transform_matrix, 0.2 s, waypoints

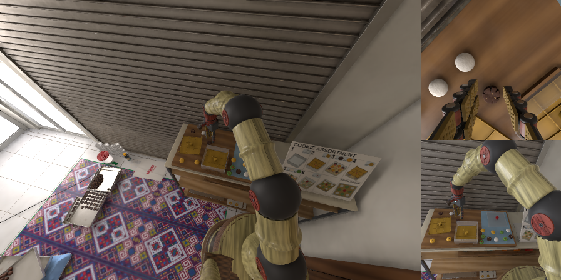R 643 281 76, -2 0 -100, -71 -70 1, 39. Base. Camera 39 184 944, 56 9 -83, 15 -99 -1
matrix: 0.701 -0.713 -0.016 0.643 -0.713 -0.701 -0.004 0.281 -0.008 0.014 -1.000 0.076; gripper: 0.039
base: 0.000 0.000 0.000

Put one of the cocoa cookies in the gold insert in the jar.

matrix: 0.704 -0.710 -0.008 0.644 -0.710 -0.704 -0.001 0.281 -0.005 0.006 -1.000 0.071
